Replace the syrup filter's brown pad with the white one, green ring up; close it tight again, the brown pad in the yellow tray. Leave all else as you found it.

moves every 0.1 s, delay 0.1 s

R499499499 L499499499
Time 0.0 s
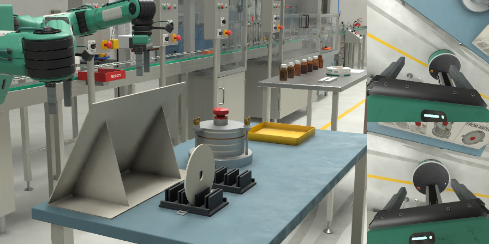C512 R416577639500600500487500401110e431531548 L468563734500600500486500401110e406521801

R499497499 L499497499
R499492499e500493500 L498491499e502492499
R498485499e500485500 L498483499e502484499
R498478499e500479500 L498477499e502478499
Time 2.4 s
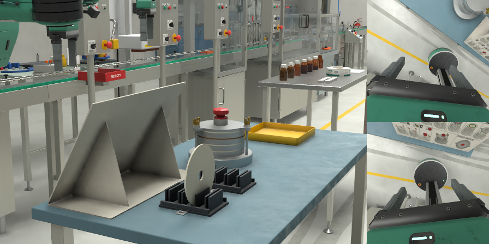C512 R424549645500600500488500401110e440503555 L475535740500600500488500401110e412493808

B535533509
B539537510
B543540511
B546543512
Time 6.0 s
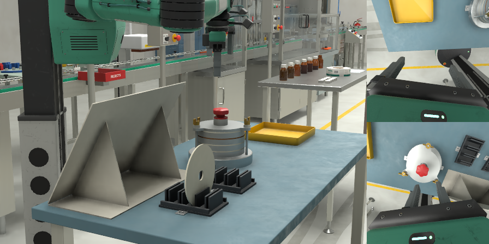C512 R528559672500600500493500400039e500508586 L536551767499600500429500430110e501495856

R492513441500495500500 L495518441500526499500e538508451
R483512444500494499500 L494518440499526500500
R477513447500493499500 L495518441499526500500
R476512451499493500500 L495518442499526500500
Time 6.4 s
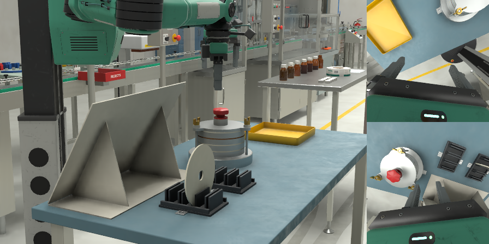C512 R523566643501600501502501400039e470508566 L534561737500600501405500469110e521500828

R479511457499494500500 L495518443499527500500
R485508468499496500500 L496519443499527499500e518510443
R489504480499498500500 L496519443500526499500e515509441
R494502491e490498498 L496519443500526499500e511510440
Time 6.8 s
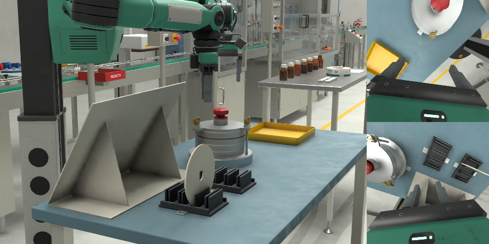C512 R517569629500600500508500400039e455506562 L532568714500600501400500505110e528503809

R497500498 L496518443499526500500
R499497501500500500500 L496515447499524500500
L496515453499522499500
L497511464499517499500
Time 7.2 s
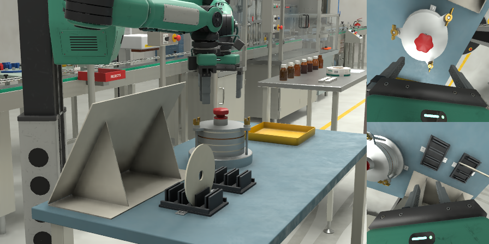C512 R516570627500600500509500400039e451505561 L531578686500600501411499547110e531510778

R499499502 L498507477499511499500
L499503490499505499500
hold
L500499502500500500500
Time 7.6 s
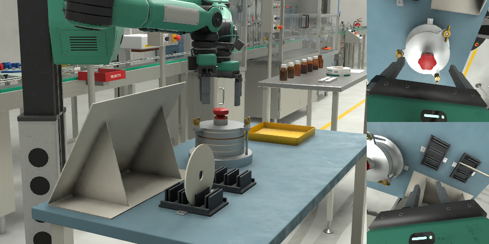C512 R516570627500600500509500400039e452505561 L530580679500600500417500556110e530512771

hold
hold
hold
hold
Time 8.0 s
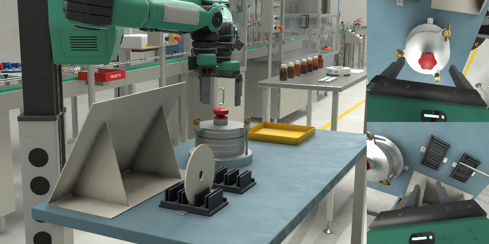C512 R516570627500600500509500400039e452505561 L530580679500600501417500556110e530512771

R499498502 L499498502
R498497503 L499498503
R498498502
hold
hold
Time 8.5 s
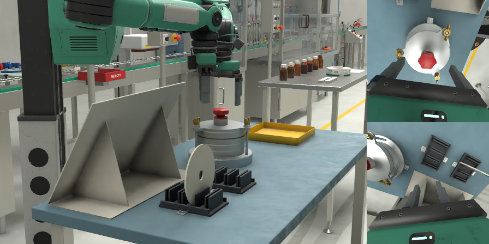C512 R516570628500600500509500400039e452505561 L530580680500600501417500556110e530511772

L500506502500495500460
L501514504499492500460e499507501
L500516503499494500462e499508500
L499515502e499508498
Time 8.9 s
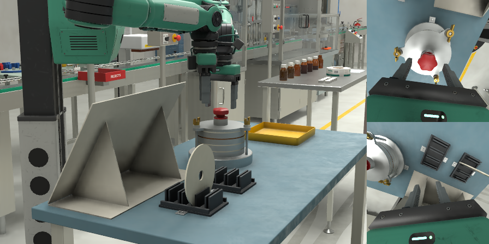C512 R516570628500600500509500400039e452504561 L531584681500600500413500549065e530513772

L499509501
hold
hold
hold
L499499502500500500460
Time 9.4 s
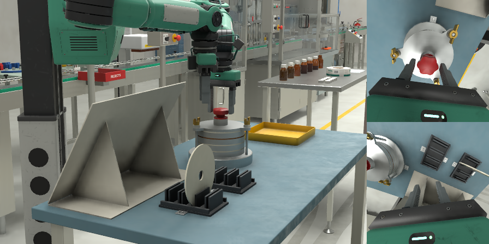C512 R516570628500600500509500400039e452505561 L531587681500600500413500548059e530515772

L499499501500500500460
L499499501500500500460
L498499501500500500490
L498499501500500500490
L498499501500500500490
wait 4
L498499501500483500500
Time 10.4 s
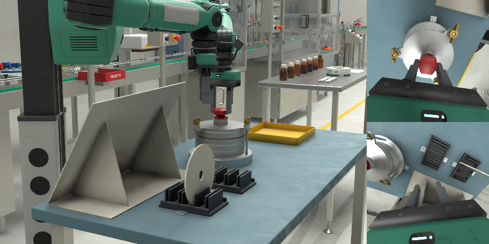C512 R516570628500600500509500400039e452505561 L531587681500600500412500548042e530515772

L498499501500465500500
L498499501500459500500
L498499501500462500500e499504498
L498499501500476500500
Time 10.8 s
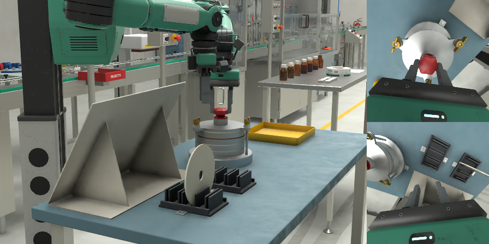C512 R516570628500600500509500400039e452505561 L531587681500600500400500509042e530517773

hold
hold
hold
L498499501500500500517
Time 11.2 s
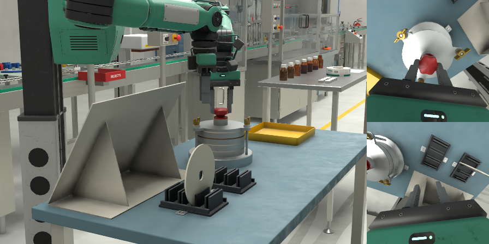C512 R516570628500600500509500400039e452505561 L531587681500600500401500488042e530517773

hold
hold
hold
L500499501
hold
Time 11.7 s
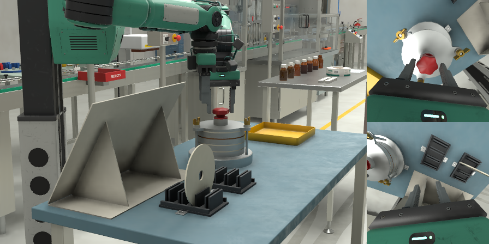C512 R516570628500600500509500400039e452505561 L531587681500600500401500488059e530517773

L501499501
L504499502
L506499496
L506499485
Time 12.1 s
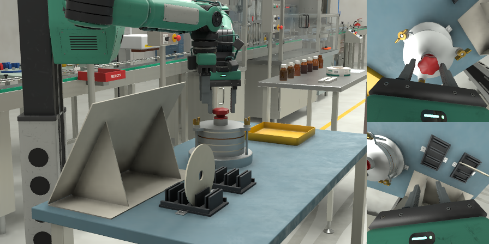C512 R516570628500600500509500400039e452505561 L532587681500600500401500488059e530517773

L510499481
L519499486
L526499497
L528499508
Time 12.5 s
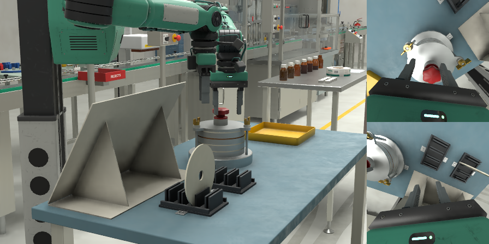C512 R516570628500600500509500400039e452505561 L537587674499600500401499488060e528518765

L523499518e503495510
L512498525e504495518
L501498529
L494499529
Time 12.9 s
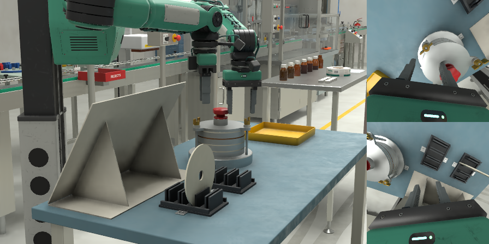C512 R516570628500600500509500400039e452505561 L547587679500600500401500487059e529516770

L487499524
L479499516
L473499506
L471499497
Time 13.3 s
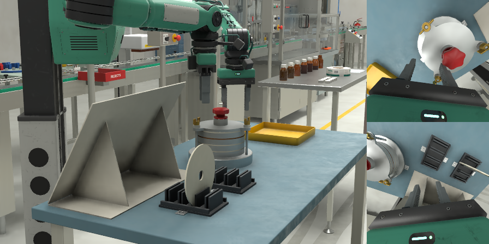C512 R516570628500600500509500400039e452505561 L542587689500600500401500487059e530516781

L476499487e499501486
L486499479e499498477
L495499474e498499473
L502499473e496504472
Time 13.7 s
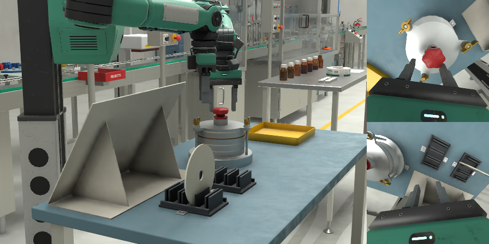C512 R516570628500600500509500400039e451505561 L532587683500600500401500488059e530516773

L510498477e496502476
L519498485
L525498495
L529498505
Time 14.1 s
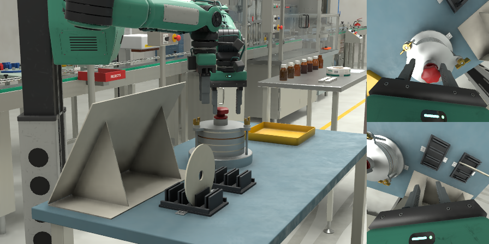C512 R515570627500600500509500400039e452505561 L538587673500600500401500488060e529517765

L524498516
L514499524
L504499528
L496499529
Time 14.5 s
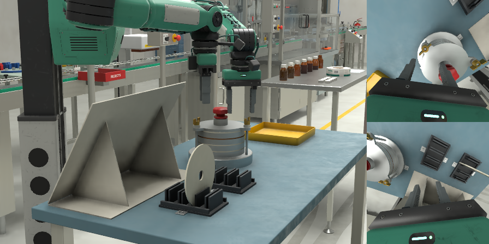C512 R516570628500600500509500400039e452505561 L547586679500600500401500487059e529517770

L489499526
L481499519e502496516
L475499510
L471499500
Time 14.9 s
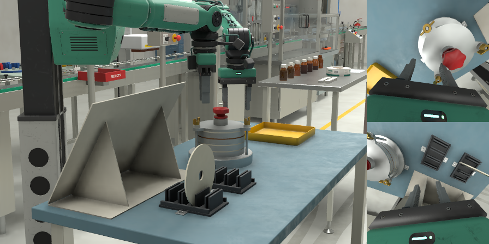C512 R516570628500600500509500400039e452505561 L543586689500600500401500487059e531516780

L475499490
L483499480
L492499474
L500499473
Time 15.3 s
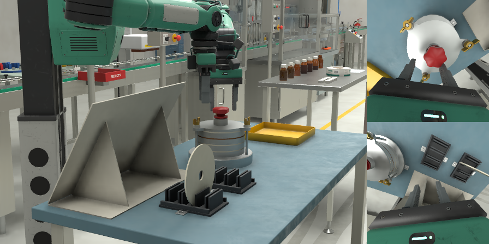C512 R516570628500600500509500400039e451505561 L532586684500600500401500488059e530517774

L508499477
L516498483
L523498491
L529498501e499497495
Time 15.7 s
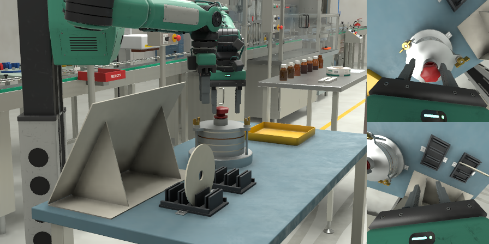C512 R516570628500600500509500400039e452505561 L536586674499600500401499488060e529518766

L526498513e502494505
L517499522e503498515
L508499528e503501523
L499499530e503500526
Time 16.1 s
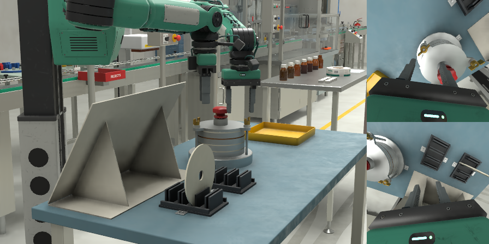C512 R516570628500600500509500400039e452505561 L547586679500600500401500487059e530516772

L490499526e503498522
L483499521
L476499513
L471499503
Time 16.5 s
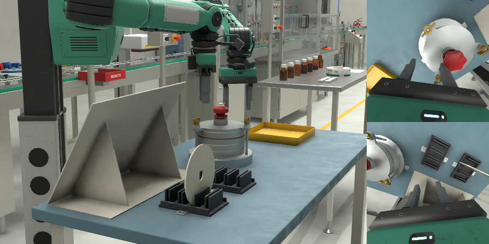C512 R516570628500600500509500400039e451505561 L542586690500600500401500487059e531516781

L473499492
L480499482
L489499475
L498499473
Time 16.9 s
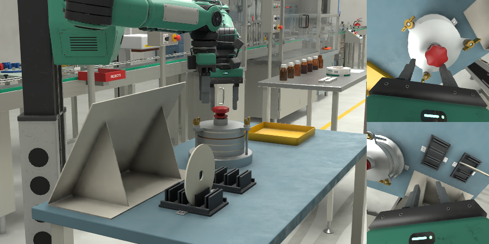C512 R516570628500600500509500400039e451505561 L533586686500600500401500488059e530516778

L506499476
L513498480
L521498488
L527498498e499496492
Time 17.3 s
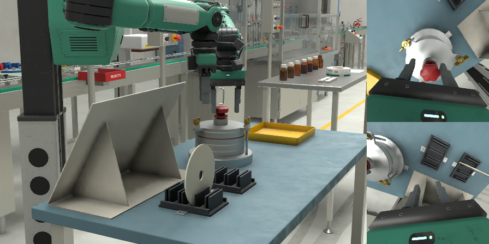C512 R516570628500600500509500400039e452505561 L535586675499600500401500488060e529518767

L527498510
L521498520
L511499526
L501499528
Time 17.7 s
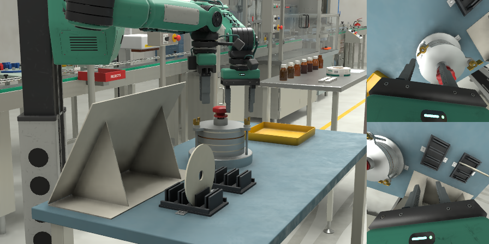C512 R516570628500600500509500400039e452505561 L546586677500600500401500487059e529516768

L492499526
L484499522
L478499518
L472499513e501497511
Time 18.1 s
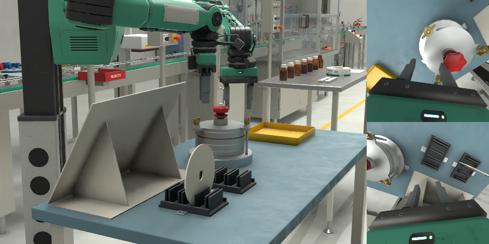C512 R516570628500600500509500400039e452505561 L543585689500600500401500487059e530516781

L472499504
L474499491
L481500481
L492499475
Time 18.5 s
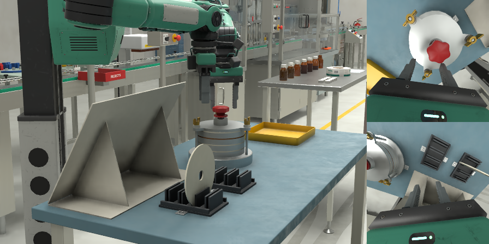C512 R516570628500600500509500400039e451505561 L533585689500600500401500488059e531516781

L499499479
L499499491
hold
L499499502
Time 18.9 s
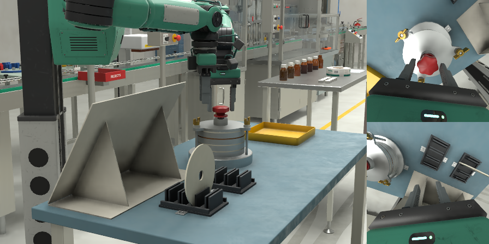C512 R516570627500600501509500400039e452505561 L531586680500600500401500488059e530517773

hold
L499499500500500500460
L499499500500500500460
L499499501500500500460
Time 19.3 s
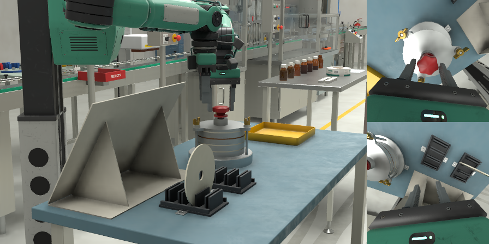C512 R516570628500600500509500400039e452505561 L531586681500600500401500488047e530517773

L498499501500500500490
L498499501500500500490
L498499501500500500490
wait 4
L499498501500477500500
L499498501500453500500e499504500
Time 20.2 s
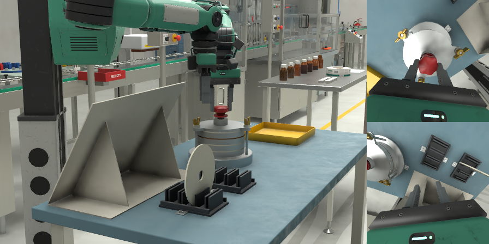C512 R516570628500600500509500400039e452505561 L531586681500600500401500483043e530517773

L499497501500446500500
L499497501500446499500
L499496501500446499500e499506500
L499496501499446500500e499506500
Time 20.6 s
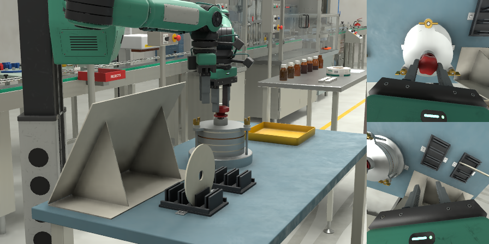C512 R516570628500600500509500400039e452505561 L531586681500600500446500416043e529520773

L499495501500445500500e499505500
L499495501500445500500e498508499
L498496502500446500500e498508500
L498500502500450500500e498509500
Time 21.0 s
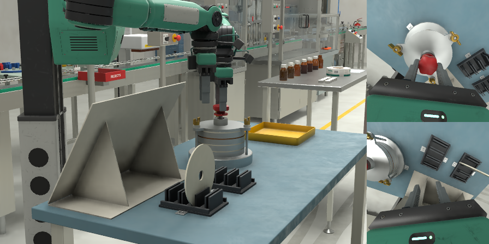C512 R516570628500600500509500400039e452505561 L531584681500600500536500407043e529523773

L499500501500469499500
hold
L499500500500499500500
hold
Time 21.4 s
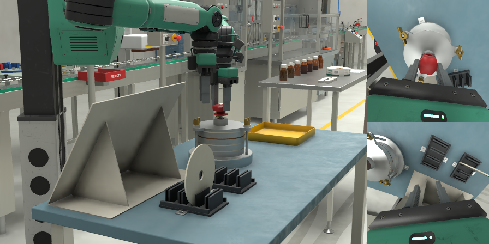C512 R516570628500600500509500400039e452505561 L531585681500600501560500420043e528525773

L498497502
L495491503
L490485504499502500500
L477482508500505500500
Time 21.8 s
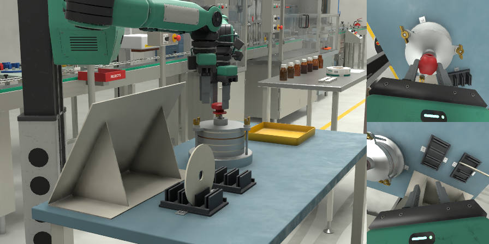C512 R516570628500600500509500400039e452505561 L529581681500600500559500419043e529524774

L463481513500507500500
L454483522500509500500e502494513
L453487532500510500500e502495521
L465501545500506501500e500502536
